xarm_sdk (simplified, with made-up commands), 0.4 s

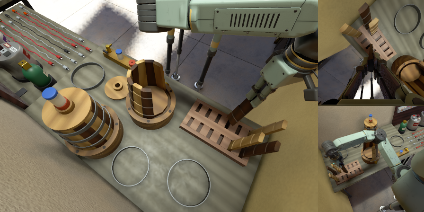R 596 311 262, 3 -1 -100, 65 -76 3, 11. Base. Camera 914 147 652, -41 -19 -89, -41 91 -1
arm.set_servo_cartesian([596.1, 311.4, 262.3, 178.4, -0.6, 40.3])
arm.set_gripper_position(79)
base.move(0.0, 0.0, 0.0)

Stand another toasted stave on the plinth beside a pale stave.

arm.set_servo_cartesian([593.1, 251.2, 269.1, 179.1, -0.2, 83.6])
arm.set_gripper_position(2)
base.move(-0.2, 0.0, 0.0)
